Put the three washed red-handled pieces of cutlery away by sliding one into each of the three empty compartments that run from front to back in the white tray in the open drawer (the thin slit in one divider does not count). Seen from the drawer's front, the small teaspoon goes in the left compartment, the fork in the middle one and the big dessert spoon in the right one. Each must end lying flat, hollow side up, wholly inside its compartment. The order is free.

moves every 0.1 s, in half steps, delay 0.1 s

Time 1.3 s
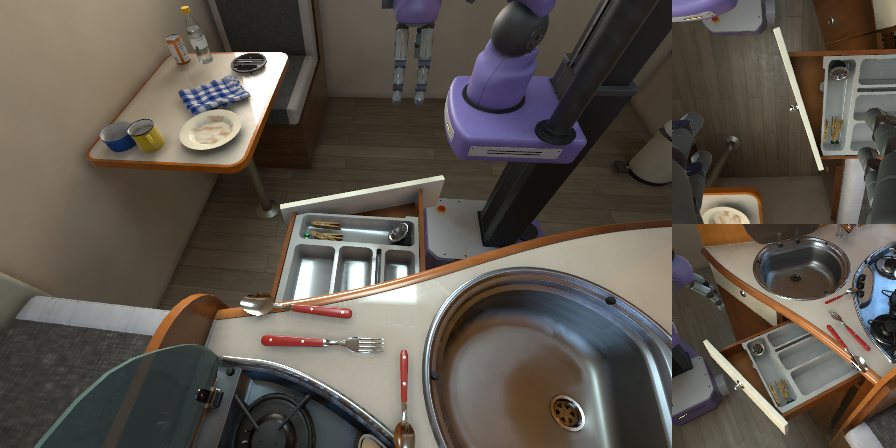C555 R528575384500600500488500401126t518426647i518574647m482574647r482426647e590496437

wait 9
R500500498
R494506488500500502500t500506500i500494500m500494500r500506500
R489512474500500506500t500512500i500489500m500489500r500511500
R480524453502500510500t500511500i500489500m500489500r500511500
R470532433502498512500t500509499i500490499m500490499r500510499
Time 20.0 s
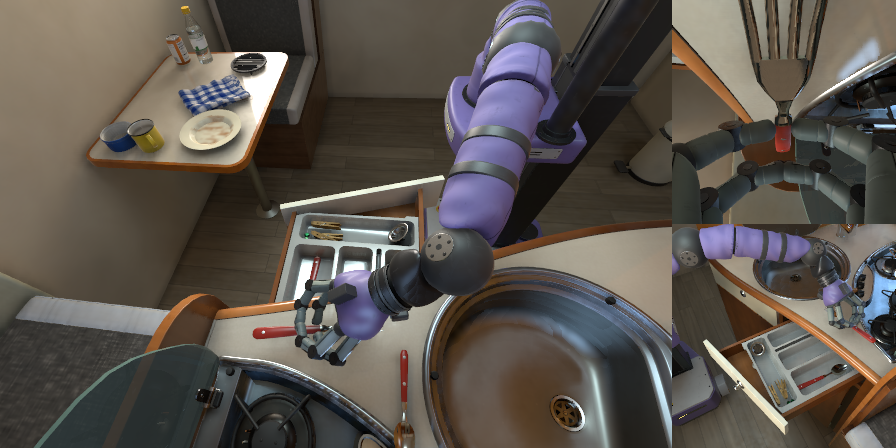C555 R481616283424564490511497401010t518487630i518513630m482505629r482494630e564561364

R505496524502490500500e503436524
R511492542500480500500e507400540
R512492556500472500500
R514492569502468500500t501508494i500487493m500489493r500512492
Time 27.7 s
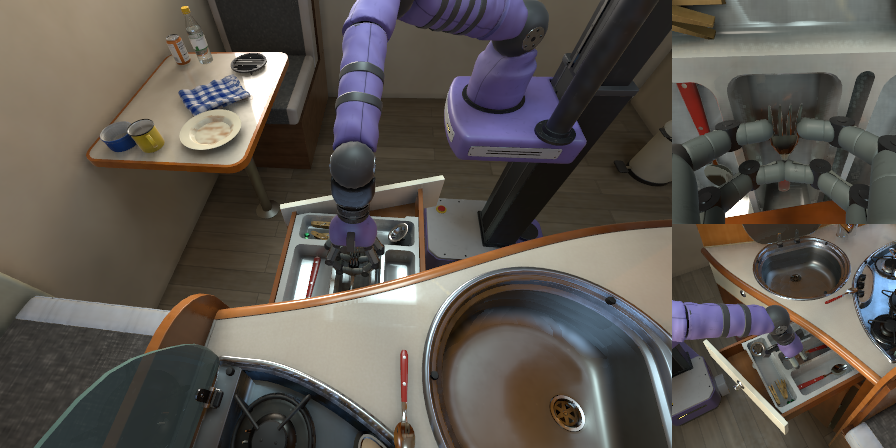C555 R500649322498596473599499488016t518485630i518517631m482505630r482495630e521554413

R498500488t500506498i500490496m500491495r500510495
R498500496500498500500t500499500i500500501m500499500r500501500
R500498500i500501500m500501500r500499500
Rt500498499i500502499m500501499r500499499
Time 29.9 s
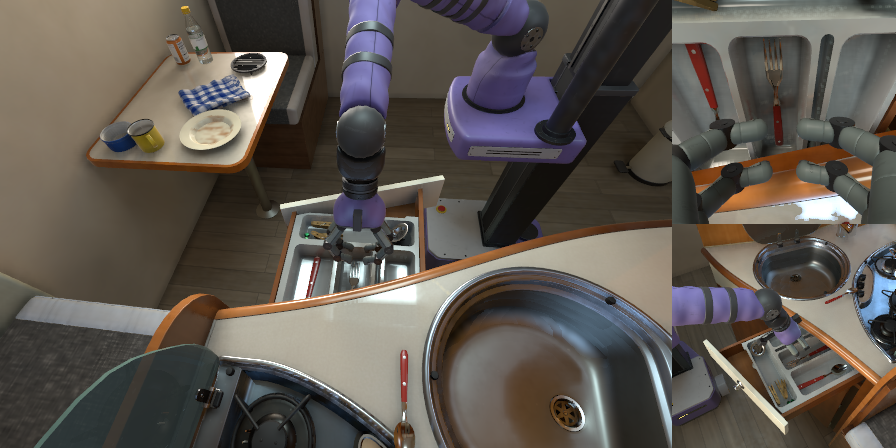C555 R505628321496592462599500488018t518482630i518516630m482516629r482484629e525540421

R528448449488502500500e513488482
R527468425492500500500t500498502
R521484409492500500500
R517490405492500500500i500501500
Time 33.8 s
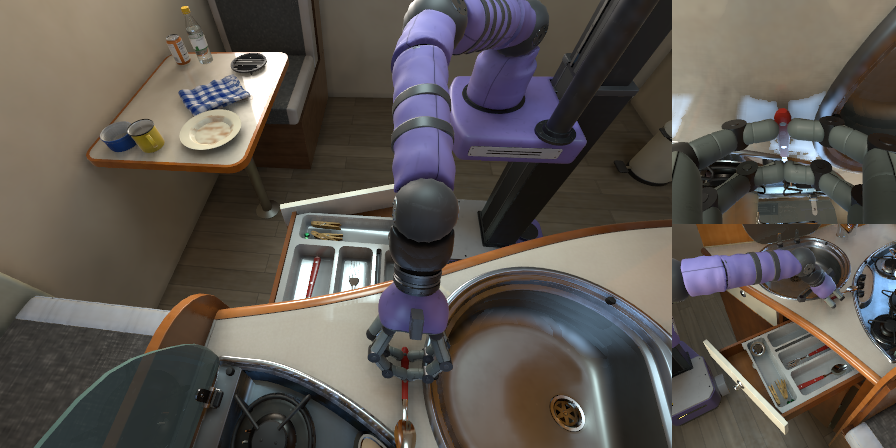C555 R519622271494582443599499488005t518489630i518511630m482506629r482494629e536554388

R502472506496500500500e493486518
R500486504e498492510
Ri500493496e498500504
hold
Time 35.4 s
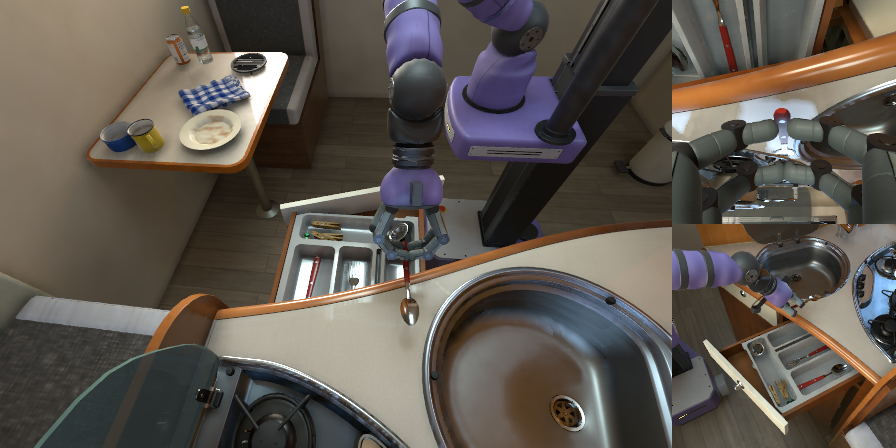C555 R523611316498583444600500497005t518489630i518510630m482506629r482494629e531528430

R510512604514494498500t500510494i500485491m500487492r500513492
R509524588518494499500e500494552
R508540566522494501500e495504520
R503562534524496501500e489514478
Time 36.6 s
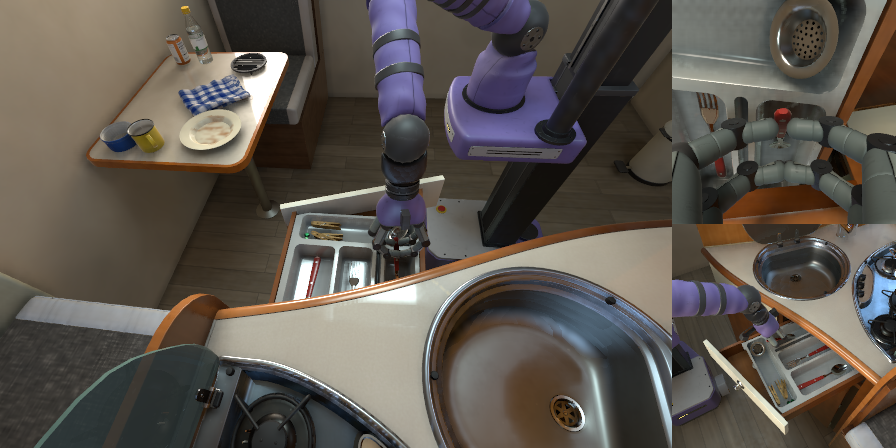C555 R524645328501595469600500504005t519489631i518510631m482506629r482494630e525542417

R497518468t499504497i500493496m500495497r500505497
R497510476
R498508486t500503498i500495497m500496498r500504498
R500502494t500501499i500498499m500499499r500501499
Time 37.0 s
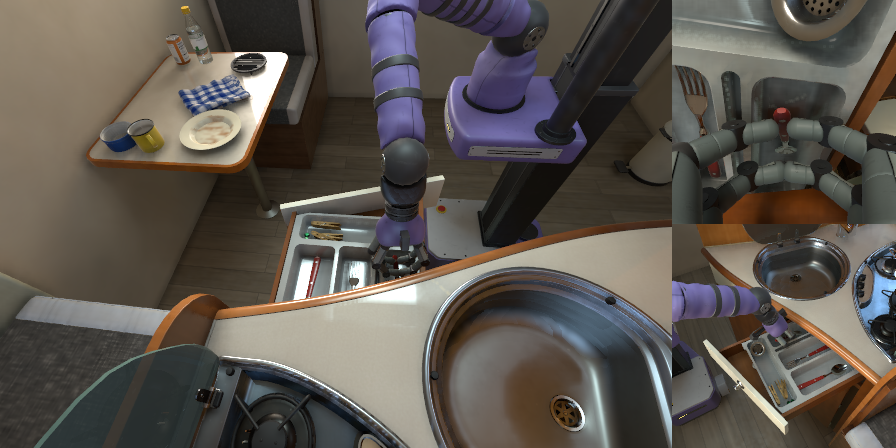C555 R523648321501595469600500504005t518489630i518510631m482506629r482494630e525546412

R500500498t500499500i500501500m500501500r500499500
Ri500502500m500501500r500499500
Rt500498500i500503500m500502500r500498500
Rt500494500i500507500m500508500r500491500
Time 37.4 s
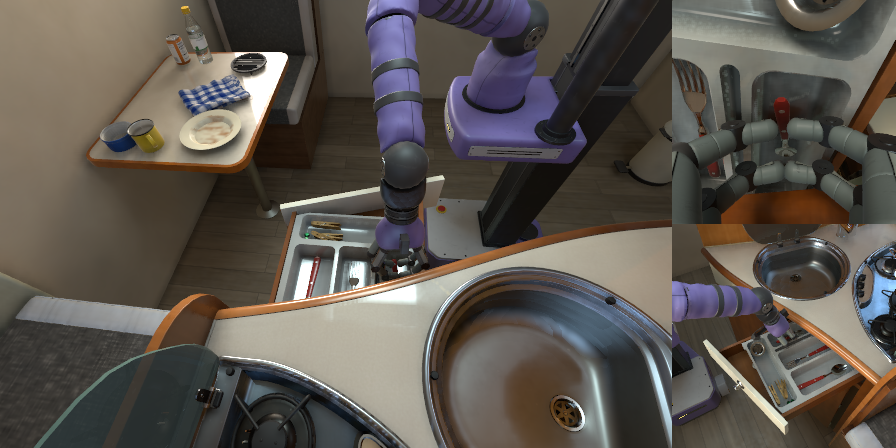C555 R523649321501595469600500504007t518488630i518511631m482507630r482493630e525546412

Rm500510500r500490500
Rm500508501
hold
hold
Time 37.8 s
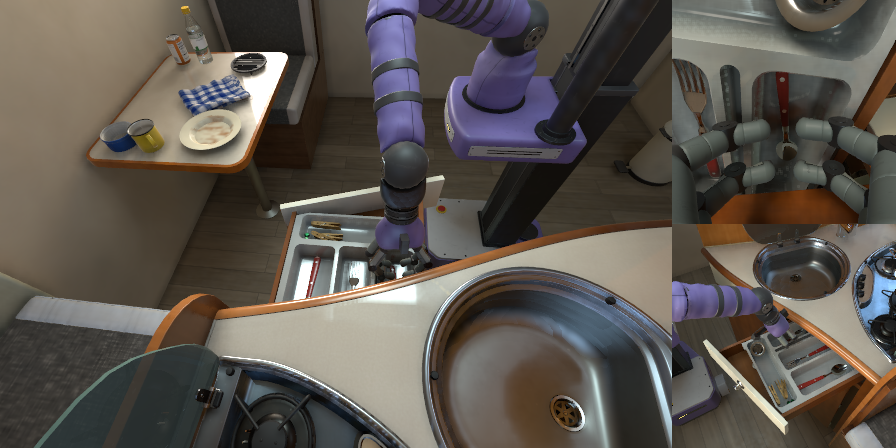C555 R523649321501595469600500504019t518483630i518517631m482516630r482483630e525546412

hold
Rm500501500
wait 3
R500492504t501495500i500506500m500505500r500494500
R500482510498500500500t501490500i500510500m500510500r500490500
R499464518494500500500t500491500
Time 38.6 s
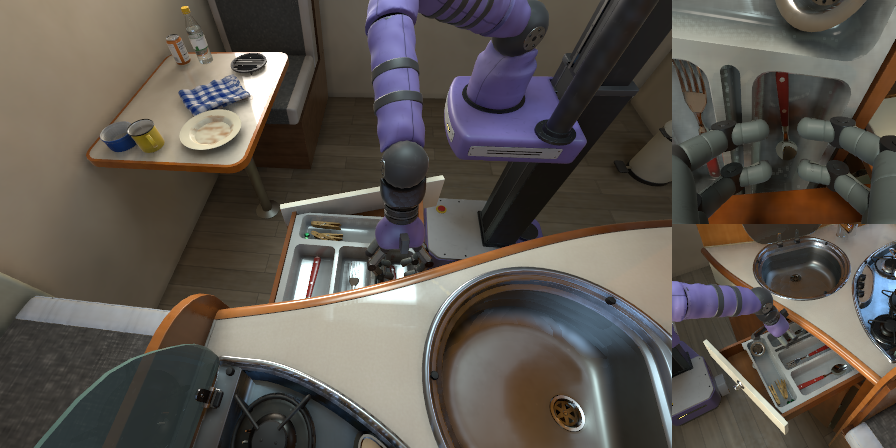C555 R523647321501595468600500504025t518479631i518520631m482520631r482480630e525545413

R497448522492500500500t500495501
R495434528492500500500t500498500
R493426530492500500500
R493424528494500500500
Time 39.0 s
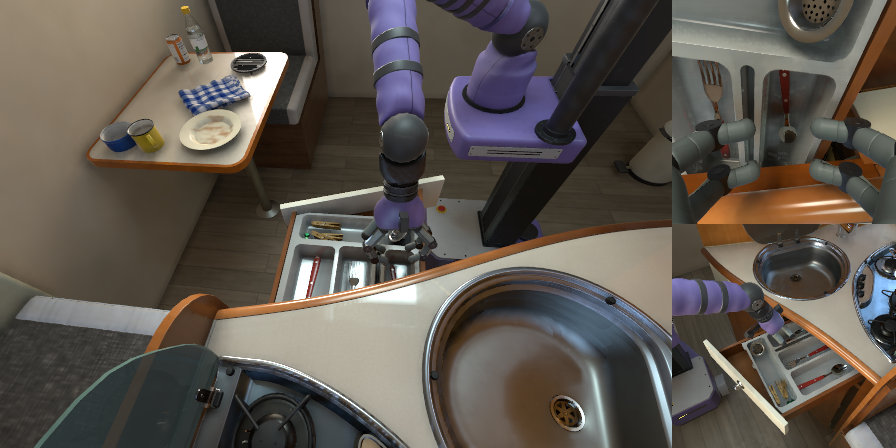C555 R522635326501593463600501504039t519472631i518527631m482528631r482473630e526536424

R493428526494500498500
R493446518
R496466512498498500500e499494526
R500484504
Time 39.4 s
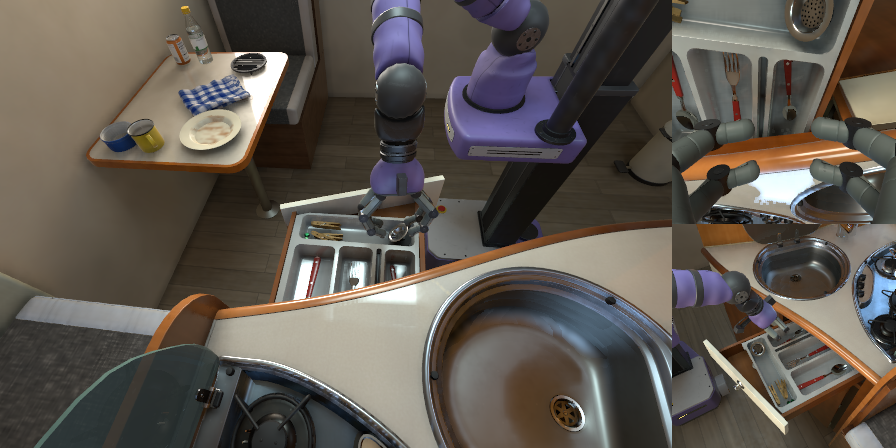C555 R521622331501591459600500504040t519472631i518528631m482528631r482473630e528531433

R500496502
hold
hold
hold
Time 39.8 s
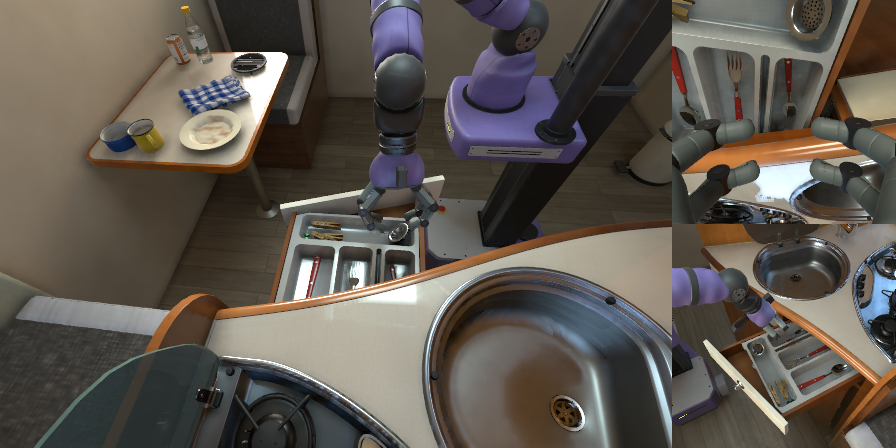C555 R521620332501591459600500504040t519472631i518528631m482528631r482473630e528531434

hold
hold
hold
hold
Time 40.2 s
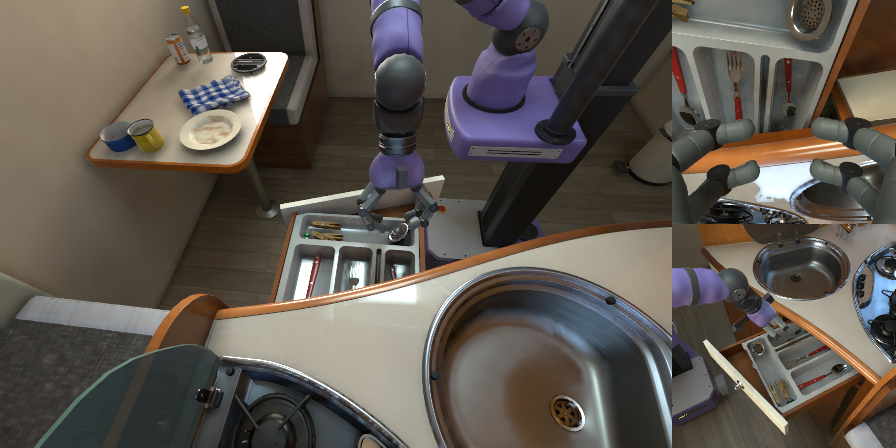C555 R521621332501591459600500504040t519472631i518528631m482528631r482473630e528531434

hold
hold
hold
hold
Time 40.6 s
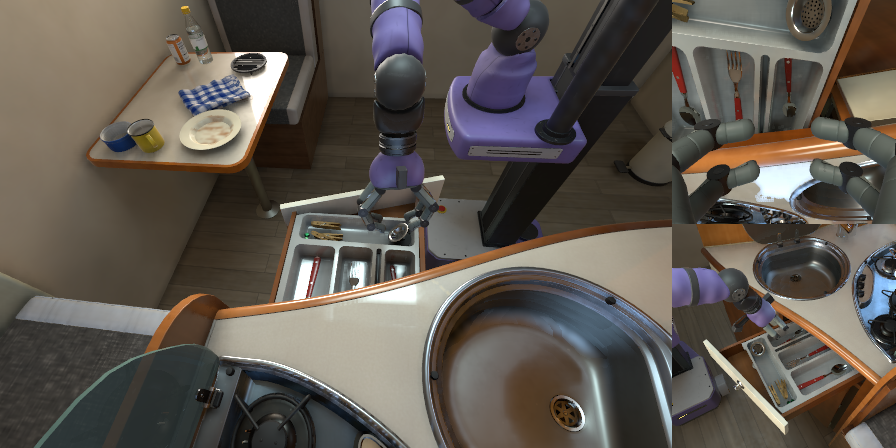C555 R521621332501591459600500504040t519472631i518528631m482528631r482473630e527531434

done
